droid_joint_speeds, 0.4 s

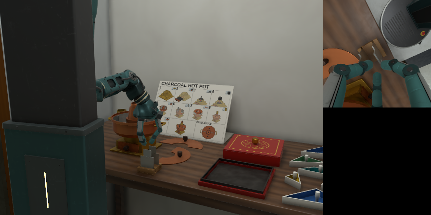R joints 11 -16 109 -34 -72 -118, 301 -105 131, 0 0 -100, -36 93 1, 19, tips 0 -18 152, 15 9 152, -15 9 152. Torso joints 826. Base. Camera -832 -505 542, 93 28 -23, 29 -96 0

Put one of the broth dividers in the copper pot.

[0.03, 0.01, -0.07, 0.00, 0.07, 0.02, 0.87, 0.000, 0.000, 0.000, 0.000, 0.000, 0.000, 0.000, 0.000, 0.000, 0.000, 0.000, 0.000, 0.000]
